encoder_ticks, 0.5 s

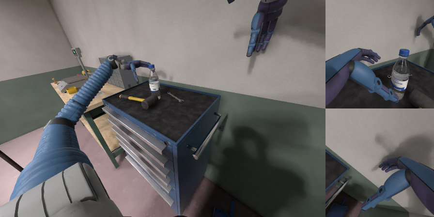R joints 120 13 -73 90 -106 103 -107, 702 130 260, 0 0 -100, 100 0 0, 116, tips 15 -27 139, 23 111 142, 6 111 142, -11 111 137. L joints 2 78 38 93 131 -71 3, 582 652 149, 8 -78 -62, -94 14 -30, 116, tips 15 27 139, 23 -111 142, 6 -111 142, -10 -112 137. Torso joints 228. Camera 133 69 329, 59 61 -53, 67 -74 -10
3415,2196,1219,3071,843,3218,830,116,15,-27,139,23,111,142,6,111,142,-11,111,137,2074,2931,2478,3107,3543,1238,2079,116,15,27,139,23,-111,142,6,-111,142,-10,-112,137,228

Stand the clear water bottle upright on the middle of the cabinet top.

3413,2196,1218,3072,843,3217,831,116,15,-27,139,23,111,142,6,111,142,-11,111,137,2101,3005,2443,3008,3611,1206,2035,116,15,27,139,23,-111,142,6,-111,142,-10,-112,138,229
